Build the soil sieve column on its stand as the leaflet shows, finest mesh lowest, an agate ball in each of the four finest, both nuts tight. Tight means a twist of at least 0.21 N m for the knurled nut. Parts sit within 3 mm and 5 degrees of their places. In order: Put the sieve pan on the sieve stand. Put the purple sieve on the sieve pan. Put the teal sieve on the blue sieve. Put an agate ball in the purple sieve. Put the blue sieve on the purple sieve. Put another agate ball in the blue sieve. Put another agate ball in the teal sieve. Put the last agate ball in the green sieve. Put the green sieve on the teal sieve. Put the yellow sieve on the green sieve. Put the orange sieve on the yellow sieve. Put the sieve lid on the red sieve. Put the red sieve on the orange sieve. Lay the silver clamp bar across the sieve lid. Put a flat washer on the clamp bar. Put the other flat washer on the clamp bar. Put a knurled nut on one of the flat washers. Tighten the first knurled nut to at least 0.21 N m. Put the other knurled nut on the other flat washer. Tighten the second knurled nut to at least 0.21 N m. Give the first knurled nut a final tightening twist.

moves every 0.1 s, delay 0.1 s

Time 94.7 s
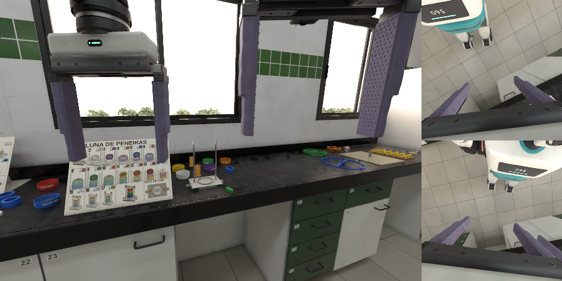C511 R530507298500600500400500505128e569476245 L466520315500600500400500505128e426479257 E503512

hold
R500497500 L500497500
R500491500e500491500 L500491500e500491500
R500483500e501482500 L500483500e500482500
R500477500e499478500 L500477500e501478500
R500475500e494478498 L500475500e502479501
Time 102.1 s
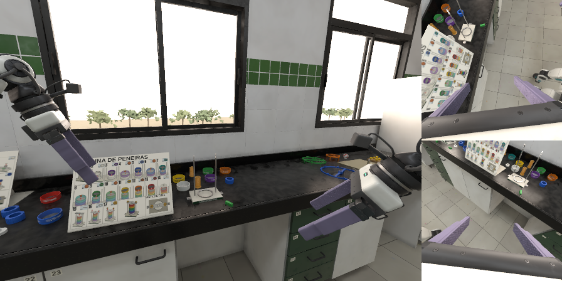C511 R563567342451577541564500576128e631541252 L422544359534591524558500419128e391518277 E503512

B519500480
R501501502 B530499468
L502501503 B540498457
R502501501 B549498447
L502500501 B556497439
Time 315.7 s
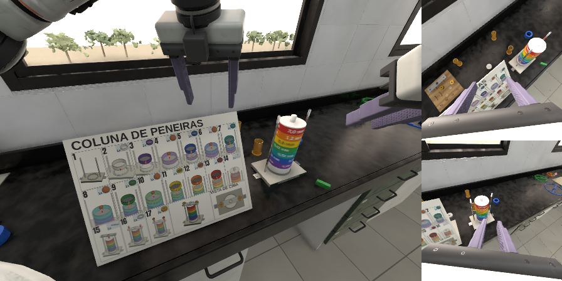C534 R573536319517567572597500476030e617502221 L501536346511591541597500475085e423502315 E525534

L464508535498510501500
L463510533498510501496
L463513531497510501500e478515495
L462517528497511502496
L461520524497511503500
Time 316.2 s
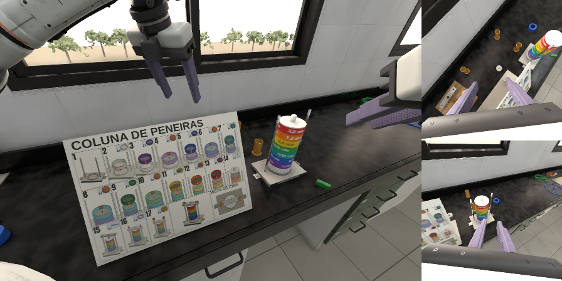C534 R573536319517567572597500476030e617502221 L481541365517593533590499457081e410512314 E525534

L460524521496510503496
L460528516496510503500
L460530513496510503496
L460531511496510504500
L460533509496510504496
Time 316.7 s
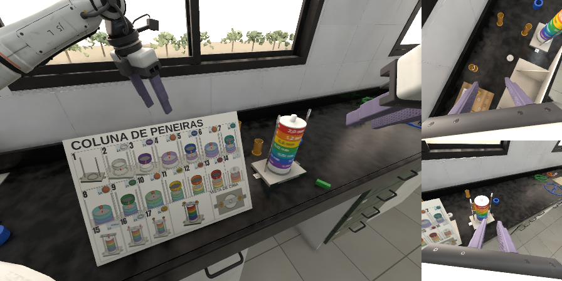C534 R573536319517567572597500476030e617502221 L460555376517596522580499440077e400521312 E525534

L460534507496510504496
L460534507496510504500
L461534507496510505496
L461534506496510505496
L461534505497510505500e495506497
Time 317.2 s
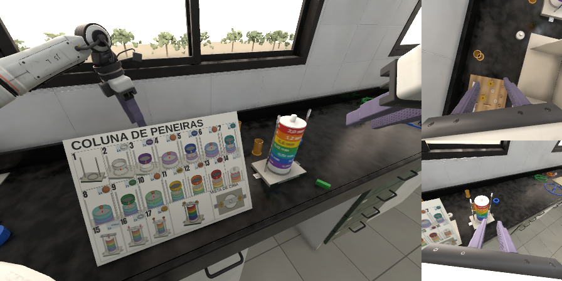C534 R573536319517567572597500476030e617502221 L438573381513598511567500426069e395529310 E525534

L460534505497509505496
L460534505497509505500
L461535504497510505496
L462534504498510505500
L464532504498509505496
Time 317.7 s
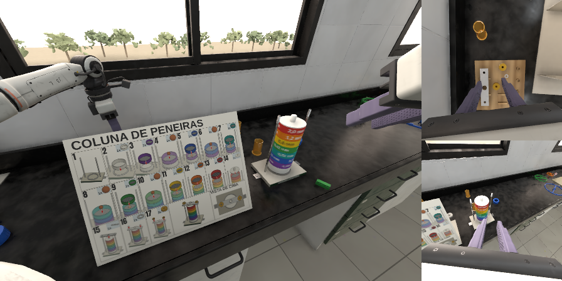C534 R573536319518567572597500476030e617502221 L416592384506600503552499414057e394533309 E525534

L472525503498507504500
L483516502499504503496
L492507501500502502500
L497502500500501501496
hold
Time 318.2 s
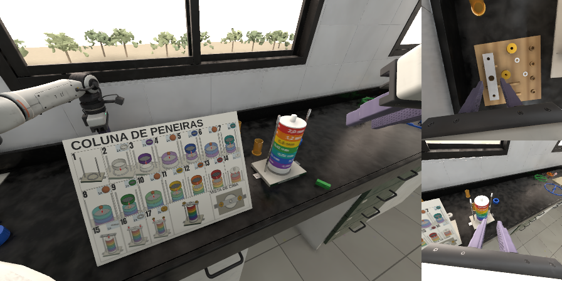C534 R573536319518567572597500476030e617502221 L404604385500600500542499409049e395536310 E525534

L500500500500500500496
L500501500
L499509499501499500500
L499517499
L499517499
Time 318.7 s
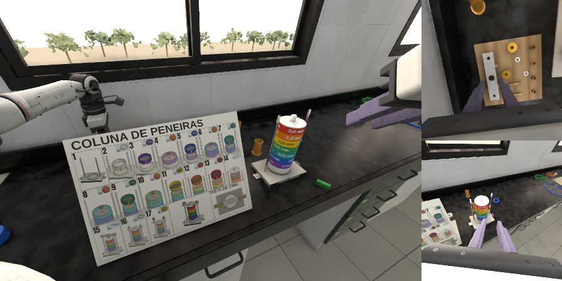C534 R573536319518567572597500476030e617502221 L403605385500600500542500409041e395536310 E525534

L500513500
L500507500
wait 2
L500500500500500500496
hold
L500500500500500500496
